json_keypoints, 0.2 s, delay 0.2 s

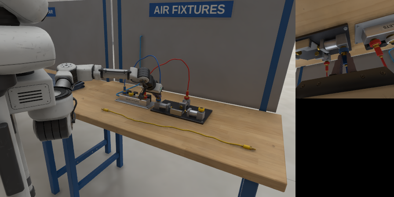R 843 225 92, 66 28 -70, -40 92 -1, 14. Camera 157 -655 490, 54 77 -35, 83 -56 2
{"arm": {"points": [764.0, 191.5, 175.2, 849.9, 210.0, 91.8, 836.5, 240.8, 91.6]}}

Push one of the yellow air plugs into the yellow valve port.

{"arm": {"points": [762.4, 190.9, 179.5, 854.1, 197.7, 96.8, 830.3, 252.4, 96.5]}}
